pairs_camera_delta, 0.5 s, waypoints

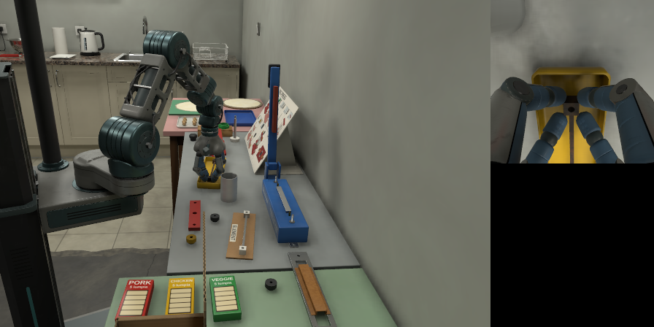R -127 44 1377, -4 91 41, -69 -32 65, 24, tips 0 -23 156, 21 0 156, 0 20 156, -22 0 156. Base. Camera 608, 3 -92 -39

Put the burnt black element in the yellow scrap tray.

position x=+8 y=-82 z=-53 grip=+1 thumb thumb_x=+0 thumb_y=+0 thumb_z=+0 index index_x=+1 index_y=+0 index_z=+0 middle middle_x=+0 middle_y=+2 middle_z=+0 ring ring_x=+1 ring_y=+0 ring_z=+0 | base forward=+0 left=+0 turn_left=+0.0
